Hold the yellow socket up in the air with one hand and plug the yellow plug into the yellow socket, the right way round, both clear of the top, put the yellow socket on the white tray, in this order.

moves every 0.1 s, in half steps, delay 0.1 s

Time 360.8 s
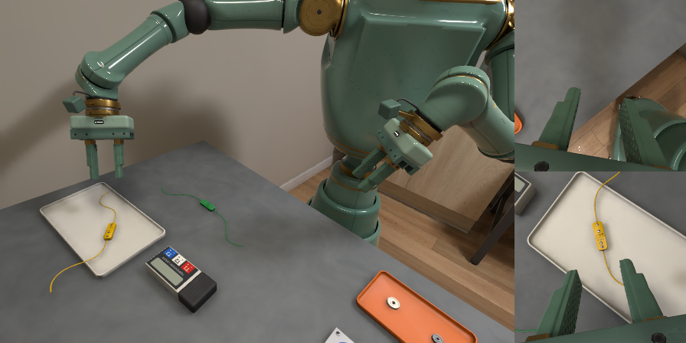C534 R422590368508586450401500483038e458514448 L554578360450587504509500600038e643560380

done
